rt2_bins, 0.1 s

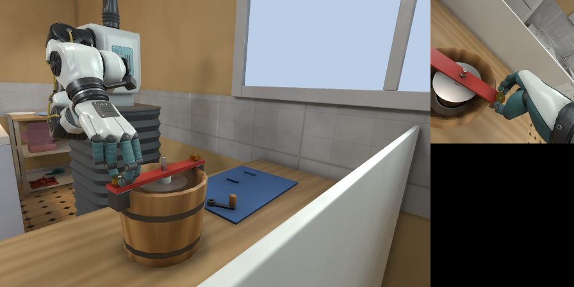R 586 -307 199, -1 -1 -100, 100 7 -1, 26, tips 16 28 123, 23 69 124, 6 69 124, -10 40 65, -21 39 59. Base. Camera 986 -513 366, -62 75 -23, 76 65 4

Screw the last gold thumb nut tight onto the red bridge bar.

0 128 128 127 128 128 167 241 128 130 128 128 127 128 128 127 128 128 128 127 128 128 127 128 128 128
